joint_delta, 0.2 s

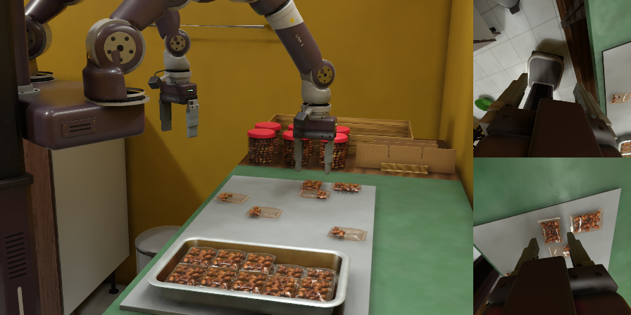R joints 24 43 30 72 0 36 -52, 478 -373 862, -1 0 -100, 47 -88 -1, 59. L joints -37 41 -3 120 0 22 37, 349 -32 919, 0 0 -100, 0 -100 0, 94. Torso joints 734. Base. Camera -606 -1205 1248, 68 68 -26, 71 -70 1

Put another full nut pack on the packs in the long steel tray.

R500522504488500486500500 L500501500499500501500500 B500500500
